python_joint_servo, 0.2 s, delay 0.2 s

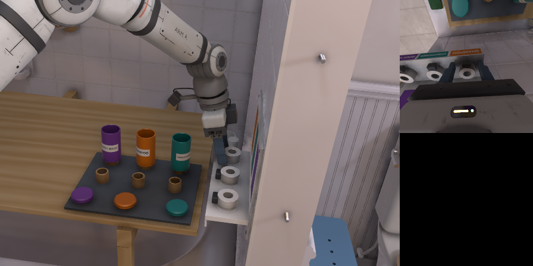R joints 25 47 79 -16 47 63, 651 -326 198, 5 -24 -97, 98 20 0, 54. Torso joints 582. Base. Camera -177 -507 735, 83 24 -50, 32 -95 7
arm.servo_j([0.438, 0.813, 1.378, -0.275, 0.817, 1.103])
arm.gripper.move(0.054)
torso.move(0.582)
base.move(0.000, 0.000, 0.000)

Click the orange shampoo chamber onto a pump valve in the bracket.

arm.servo_j([0.333, 0.774, 1.460, -0.247, 0.747, 0.940])
arm.gripper.move(0.068)
